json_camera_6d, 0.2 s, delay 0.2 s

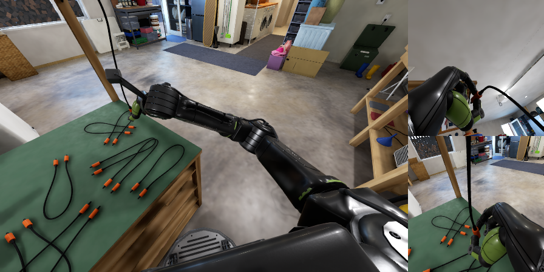R -248 -75 469, -72 46 53, -3 -78 63, 2, tips 18 34 106, 19 57 108, 6 44 65, -10 41 58, -22 41 53. L -300 -419 141, 7 -74 67, 0 67 74, 2, tips 18 -34 106, 19 -57 108, 7 -45 63, -10 -43 56, -22 -42 51. Base. Camera 493, 0 -67 -74
{"right": {"position": [-0.248, -0.075, 0.469], "rotation": [-0.696, -0.431, -0.574, -0.034, -0.779, 0.627], "gripper": 0.002, "thumb": [0.018, 0.034, 0.106], "index": [0.019, 0.057, 0.108], "middle": [0.006, 0.044, 0.065], "ring": [-0.010, 0.041, 0.058], "little": [-0.022, 0.041, 0.053]}, "left": {"position": [-0.300, -0.419, 0.141], "rotation": [0.998, 0.052, -0.046, -0.001, 0.671, 0.742], "gripper": 0.002, "thumb": [0.018, -0.034, 0.106], "index": [0.019, -0.057, 0.108], "middle": [0.007, -0.045, 0.063], "ring": [-0.010, -0.043, 0.056], "little": [-0.022, -0.042, 0.051]}, "base": [0.000, 0.000, 0.000]}

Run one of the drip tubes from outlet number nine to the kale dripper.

{"right": {"position": [-0.246, -0.076, 0.470], "rotation": [-0.696, -0.431, -0.574, -0.034, -0.779, 0.627], "gripper": 0.000, "thumb": [0.018, 0.036, 0.105], "index": [0.020, 0.052, 0.106], "middle": [0.006, 0.044, 0.066], "ring": [-0.010, 0.043, 0.057], "little": [-0.021, 0.040, 0.053]}, "left": {"position": [-0.298, -0.420, 0.142], "rotation": [0.998, 0.053, -0.046, -0.001, 0.671, 0.742], "gripper": 0.001, "thumb": [0.019, -0.041, 0.104], "index": [0.020, -0.049, 0.103], "middle": [0.007, -0.045, 0.063], "ring": [-0.010, -0.043, 0.056], "little": [-0.021, -0.041, 0.051]}, "base": [-0.004, 0.006, 0.029]}
